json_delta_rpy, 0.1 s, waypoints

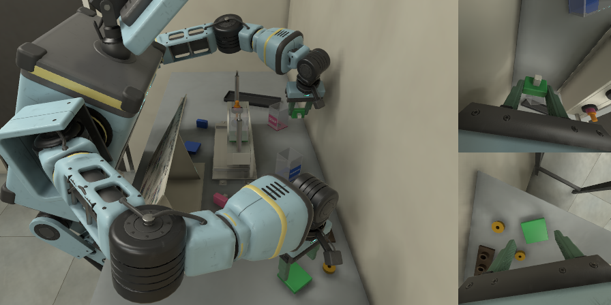R 540 -346 65, 0 0 -100, -81 -59 0, 78. L 621 180 153, -2 37 -93, -100 -6 0, 43. Base. Camera 389 -760 690, 0 80 -60, 100 0 0

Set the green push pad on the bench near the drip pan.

{"right": {"position": {"x": 0.3, "y": 0.0, "z": 0.4}, "rotation": {"roll": 0.2, "pitch": 0.0, "yaw": 0.0}}, "left": {"position": {"x": -27.1, "y": 77.5, "z": 7.2}, "rotation": {"roll": 0.3, "pitch": 0.0, "yaw": 31.5}, "grip": 0.30}, "base": {"forward": -0.1, "left": 0.0, "turn_left": 0.0}}
